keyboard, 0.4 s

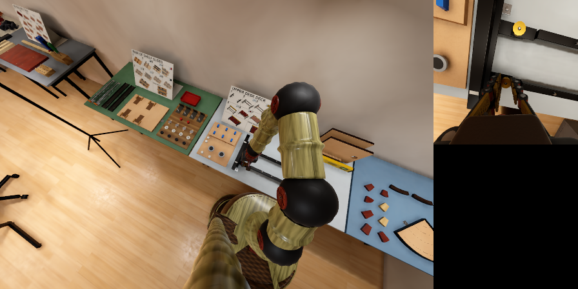R 203 991 286, 1 100 0, 98 0 -19, 22. Base. Camera 1054, 0 92 40, 100 0 0

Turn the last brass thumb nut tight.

> e51 j1 x22
